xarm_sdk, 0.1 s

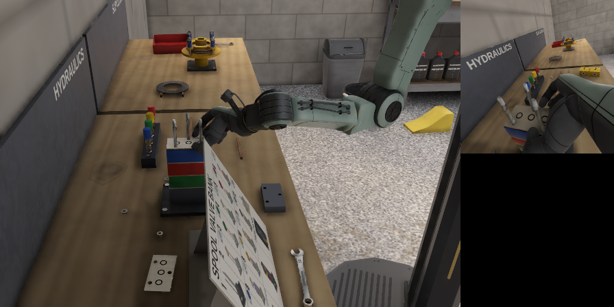R 593 326 181, 67 31 -67, 41 -91 -1, 30, tips 22 23 132, 22 90 132, 8 54 76, -13 51 67. Base. Camera 172 1244 733, 29 -82 -50, -94 -33 1
arm.set_servo_cartesian([593.2, 326.5, 181.3, -179.3, -48.0, 23.9])
arm.set_gripper_position(222)
arm.move_thumb(22.0, 23.1, 131.7)
arm.move_index(21.7, 90.1, 131.6)
arm.move_middle(8.1, 54.5, 75.9)
arm.move_ring(-13.4, 51.2, 67.0)
base.move(0.0, 0.0, 0.0)

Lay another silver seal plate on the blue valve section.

arm.set_servo_cartesian([593.1, 326.4, 182.1, -179.3, -48.0, 23.9])
arm.set_gripper_position(111)
arm.move_thumb(23.3, 42.0, 124.8)
arm.move_index(24.7, 72.5, 125.5)
arm.move_middle(8.1, 54.6, 75.9)
arm.move_ring(-13.4, 51.2, 66.9)
